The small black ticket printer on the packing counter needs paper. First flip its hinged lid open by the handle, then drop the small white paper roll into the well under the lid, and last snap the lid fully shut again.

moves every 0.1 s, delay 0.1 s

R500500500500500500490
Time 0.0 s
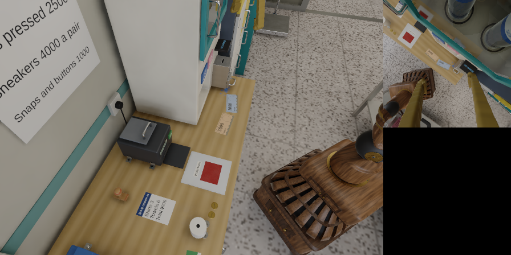C554 R554620479500600500452500588140

R499502494500503502500
R496504485499507504480
R493507473499509506500
R491511462500509507471
R489513454500510507500
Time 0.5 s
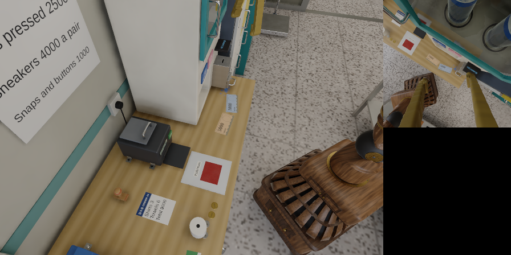C554 R551624468493600500463497593124

R489513452499510507476
R488514452498509507500
R488514451498509507500
R486514452498510507500
R484514453498510508500
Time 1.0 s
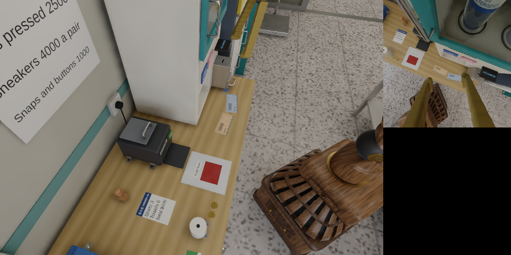C554 R545632442481598502482494598100

R482516454498509508500
R481516454498509507500
R477517456498509507500
R474517458498509508500
R471517461498510508500
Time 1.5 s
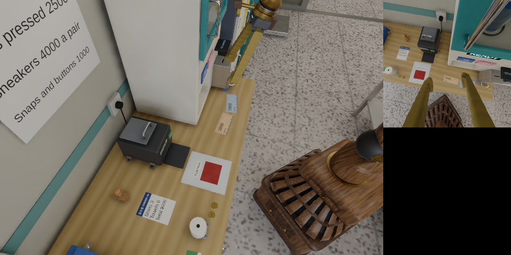C554 R533641417469595506501494600100

R468518463498510507500
R464519466498509507500
R461519470498509508500
R458519475498509508500
R455518479498509508500
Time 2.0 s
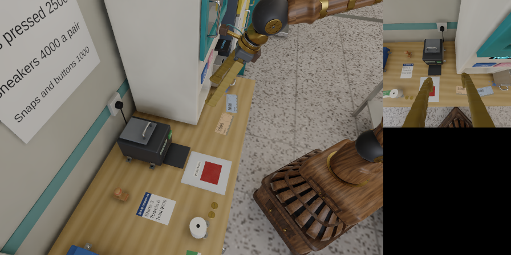C554 R513651399460591511521497598100

R453518484498507506500
R451518489499504504500
R450518492
R451518493
R451518493
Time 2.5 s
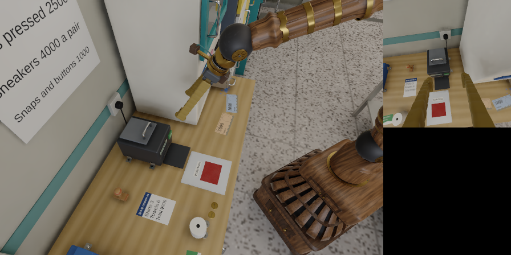C554 R487661393456589513528499596100

R451520494
R453522495
R455525496
R460525498
R467525499
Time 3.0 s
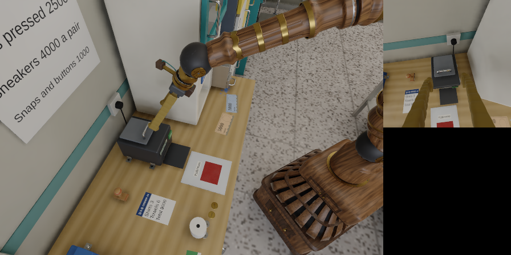C554 R462674390456589513528499596100

R478520500
R488515501
R494508501
R497505501
hold
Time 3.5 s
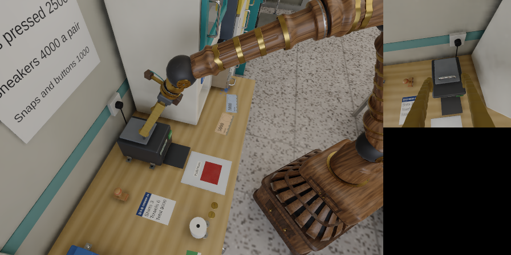C554 R455681390455589513528500596100

hold
hold
hold
R495508501500500500497
R490518502
R486525502
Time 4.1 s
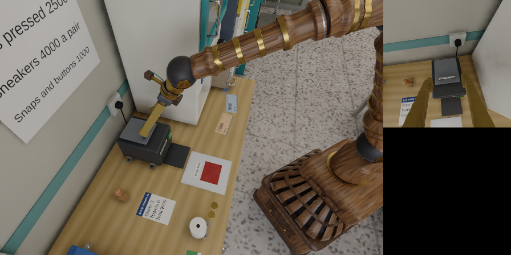C554 R453684391455589513528500596100

R485526503500500501495
R488523503
R491517503
R495509502
hold
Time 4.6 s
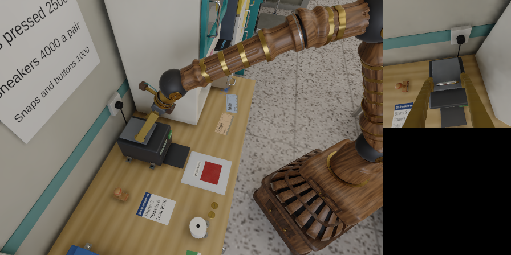C554 R447696392455588513528500596094

hold
R500499500500500500480
hold
hold
hold
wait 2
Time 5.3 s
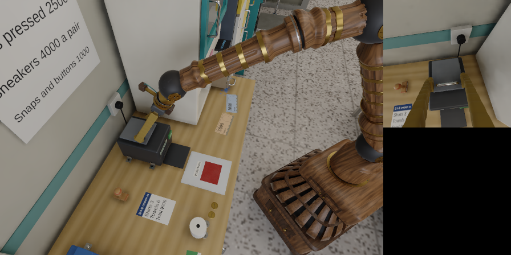C554 R447696392455588513528500596089

hold
hold
hold
hold
R498490500499500499500
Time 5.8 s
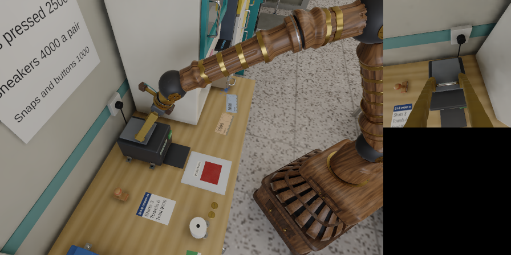C554 R447696392455588513528500596079

R494479501499500497500
R488472503499501496500
R483470505499501497500
R477471507499500497500
R473474508499500497500
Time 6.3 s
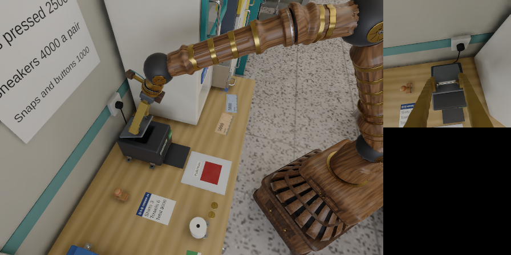C554 R440682394463592511528500596080

R469479509499500497500
R466483510499500497500
R464490510499500496500
R465495510499500496500
R472499508500500497500
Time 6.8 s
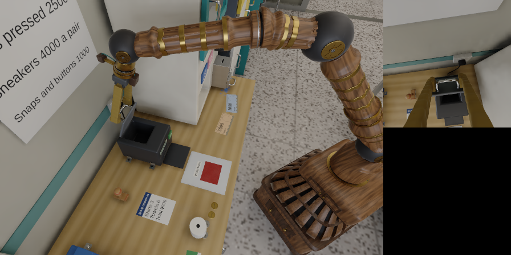C554 R424674399471595508528500596080

R480501506500500499500
R489502503500500500500
hold
R499501500
hold
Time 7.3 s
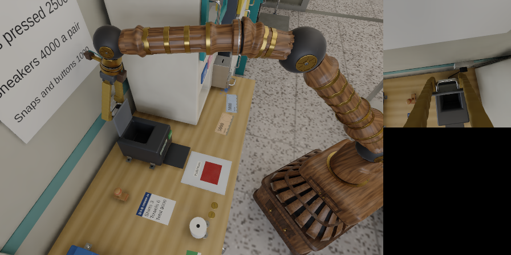C554 R417674401473596508528500596079

R500501500500500500514
hold
hold
hold
hold
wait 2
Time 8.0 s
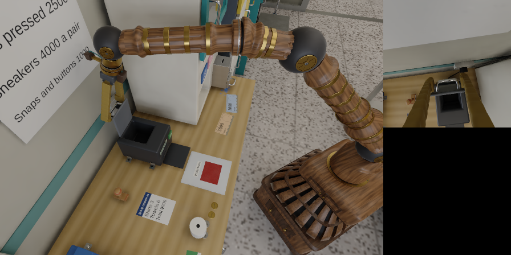C554 R417674401473596508528500596094

hold
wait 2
R502490499
R504479498
R506470497
R508469495500501499500
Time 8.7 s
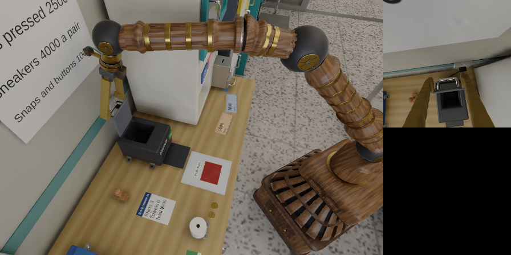C554 R418668401473596508528500596094

R517474486499503499500
R526484475499506498500
R532492468499508498500
R534501464498508498500
R535506462498508497500
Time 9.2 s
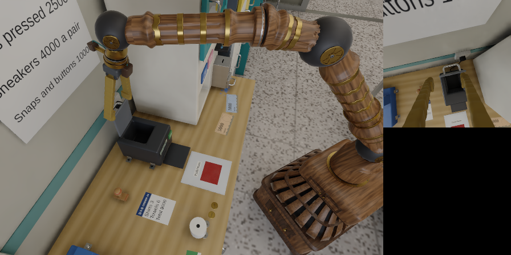C554 R433659387476597508539501592094

R534510462498509497500
R533513462497509497500
R533514463497508497500
R532516463498508497500
R531516462497508497500
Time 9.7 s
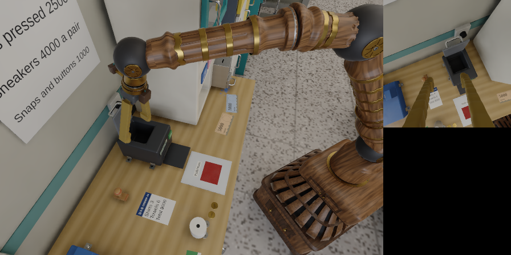C554 R451667366481598509553503585094

R531516463497508496500
R532515462497509497500
R532516462497509497500
R532515463497508497500
R531517463497508497500
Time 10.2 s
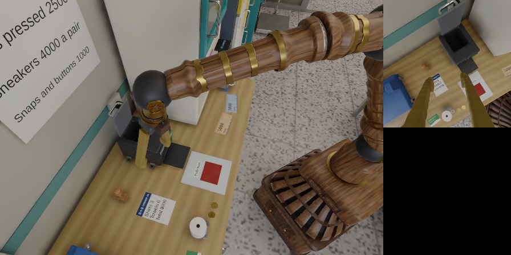C554 R469676345487599507567503575094

R531516463497509497500
R532516462497508497500
R532516462497508497500
R532516462497509496500
R531516462497509497500
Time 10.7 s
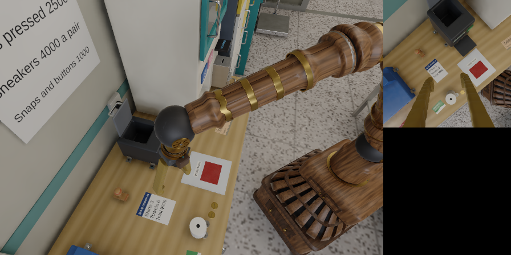C554 R486685324492600505578503562094

R531517463498508497500
R531518463497508497500
R529523465497509497500
R526527469497510497500
R520529476497509497500
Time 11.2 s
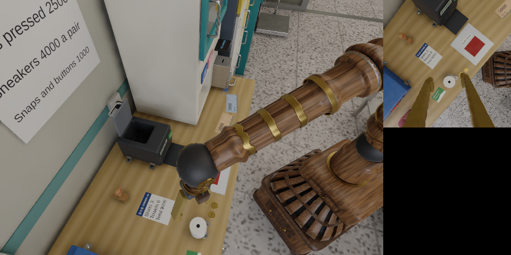C554 R502697304497600503588501548094

R514528485497507497500
R507522492498504498500
R502513497498502499500
R501507499499502499500
R500504500
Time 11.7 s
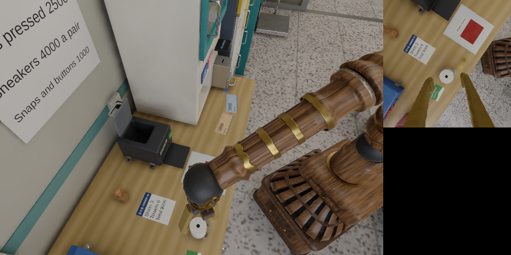C554 R506707300500600500592500540094

R500502500
hold
hold
hold
R499510499500500500497
R498520498
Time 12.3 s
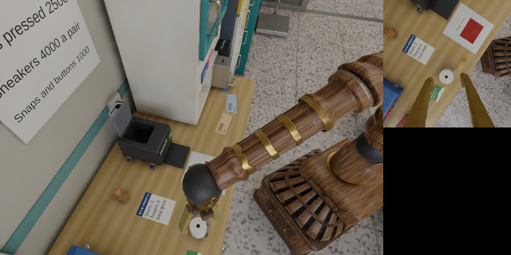C554 R506710300500600500592500540094

R499527498
R499527499
R499525499
R500519500
R500510500
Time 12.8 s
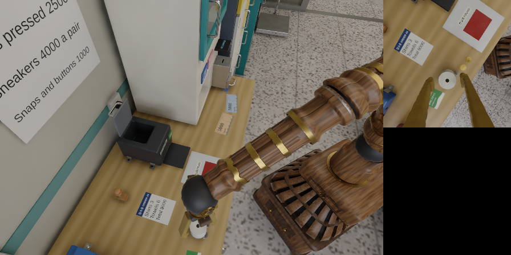C554 R506723299501600501592499540091

R500503500
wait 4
R500499500500500500463
hold
hold
R500500500
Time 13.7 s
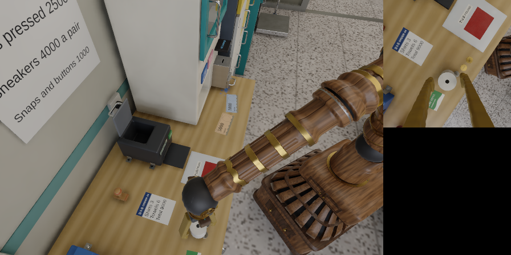C554 R506724299500600500592500540090

hold
hold
hold
hold
hold
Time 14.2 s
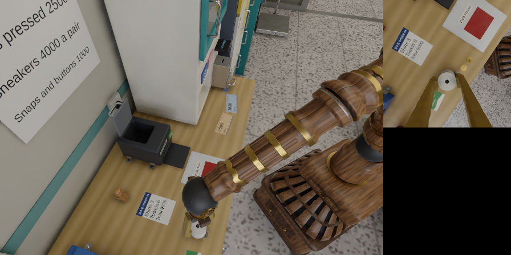C554 R506724299500600500592500540062

hold
hold
hold
R500490500
R500478500
R499465501
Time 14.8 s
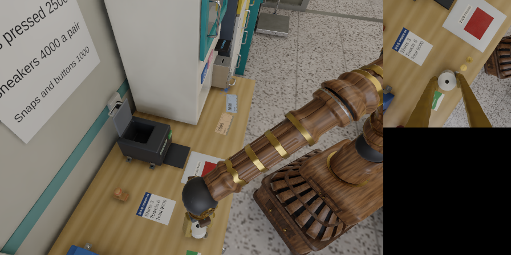C554 R505721299500600500592500540062

R498458505
R491458514
R483463524
R477472533
R474479538500500500500
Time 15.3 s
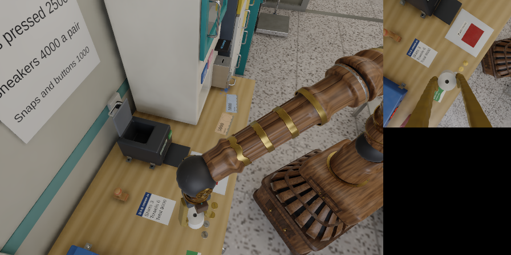C554 R501702305500600500592500540062

R473482540
R473482540
R473483540
R473483540
R473483541
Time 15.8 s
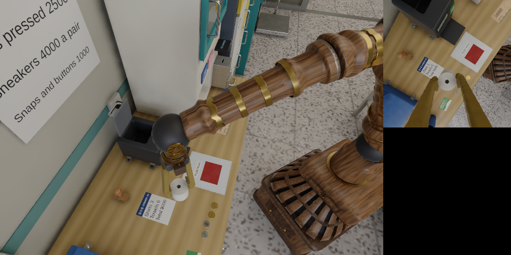C554 R485691329501600499592500540062

R472484540
R472486540
R472487541
R472489541
R472491542
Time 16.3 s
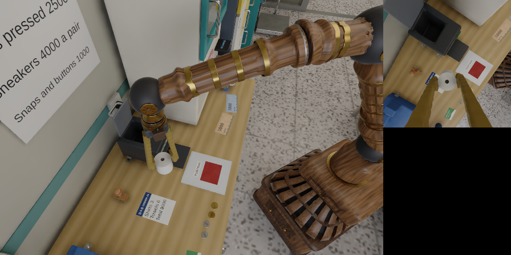C554 R470683351501600499592500540062

R472494542
R472498541
R472500541
R473502540
R475505537
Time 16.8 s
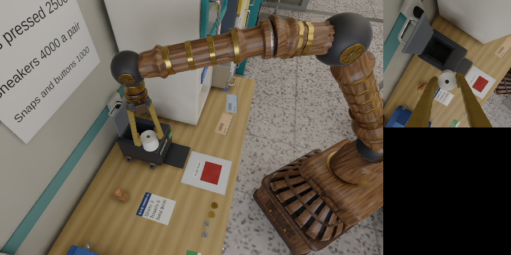C554 R454681374501600499592500540062

R477508535
R480511531
R483510527
R488508518
R493505512
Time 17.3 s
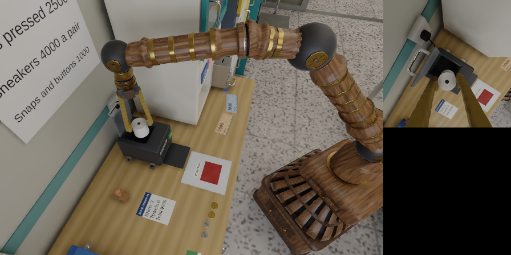C554 R443686391501600499592500540062

R496503507
R498502503
R499500501
hold
hold
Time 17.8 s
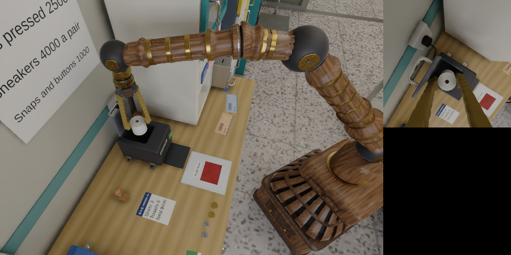C554 R441688394500600500592500540062

hold
R498508501
R496518501
R496526501
R496528501
R498526501
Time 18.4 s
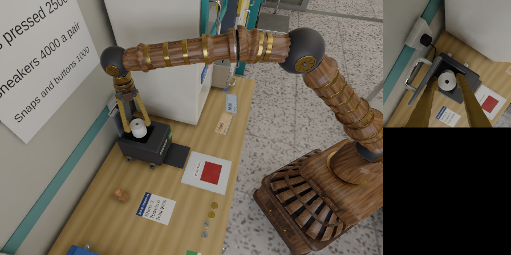C554 R440695394501600500592500540062

R500521500
R500516500
R500513500
R500507500
hold
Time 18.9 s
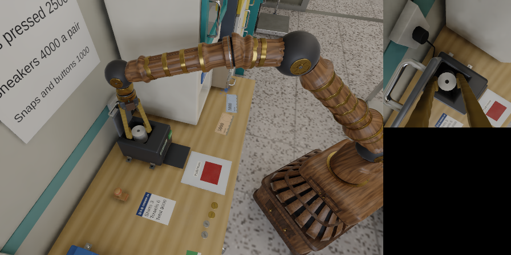C554 R439707395500600500592500540062

R500499500
hold
R500500500
R500504500
R500510500
R500514500
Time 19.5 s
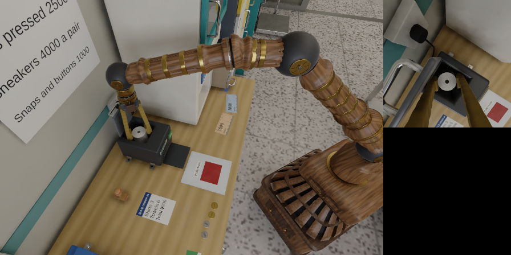C554 R439709395500600500592500540062

R500515500
R501514500
R500512500
R500506500
hold
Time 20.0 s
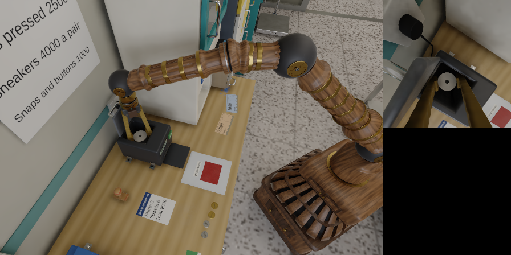C554 R439716395500600500592500540062

hold
hold
R500500500500500500510
R500500500500500500505
hold
hold
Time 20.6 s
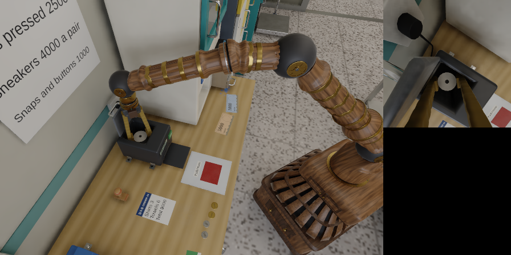C554 R439716395500600500592500540064

hold
hold
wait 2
R500490500
R500480500
R500473500
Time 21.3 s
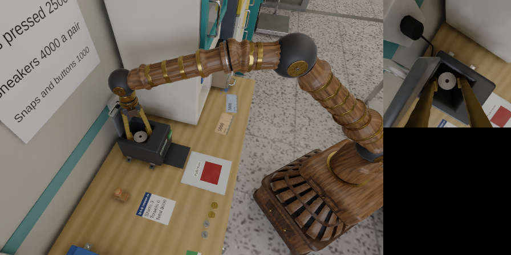C554 R439712395500600500592500540067

R500471500
R500468500
R501468500500499500505
R505467498502494501500
R509467497503489502511
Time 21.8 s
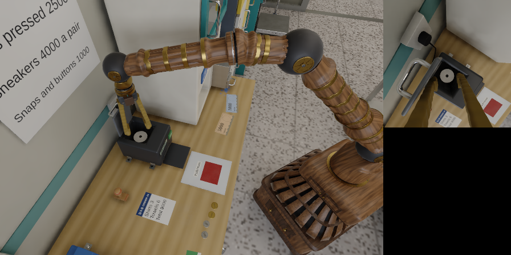C554 R440695394499600501590500544067

R512468497504486503500
R513470498505484503514
R512470497505483504500
R508470498505483504505
R504470498505483504500
